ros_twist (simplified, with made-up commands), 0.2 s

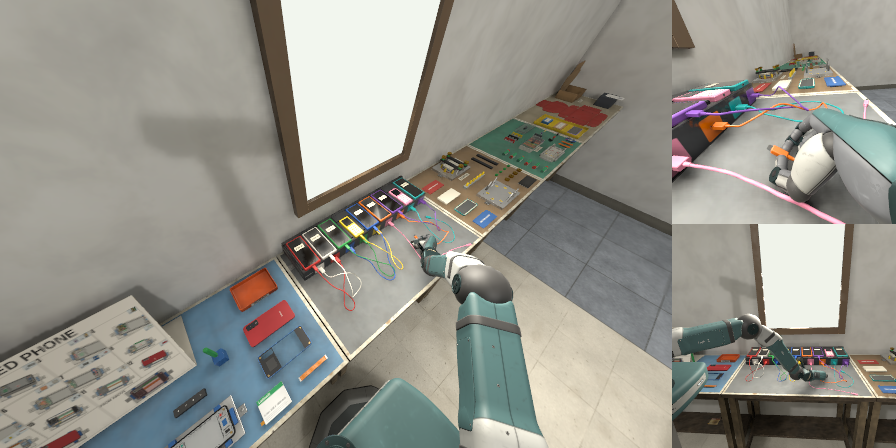R 643 484 -3, 12 75 -65, 99 -14 2, 0, tips 18 36 105, 19 57 107, 7 44 62. Base. Head 52 50. Camera -15 233 826, 40 51 -77, 79 -62 0

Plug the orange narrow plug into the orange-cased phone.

twist: {linear: {x: 0.000, y: 0.025, z: 0.015}, angular: {x: 0.00, y: 0.00, z: 0.00}}
gripper: {position: 0.000}
thumb: {thumb_x: 0.010, thumb_y: 0.065, thumb_z: -0.055}
index: {index_x: 0.015, index_y: -0.060, index_z: -0.055}
middle: {middle_x: -0.001, middle_y: -0.002, middle_z: 0.007}
cmd_vel: {linear: {x: 0.000, y: 0.000}, angular: {z: 0.00}}
head: {pan: 0.00, tilt: 0.00}
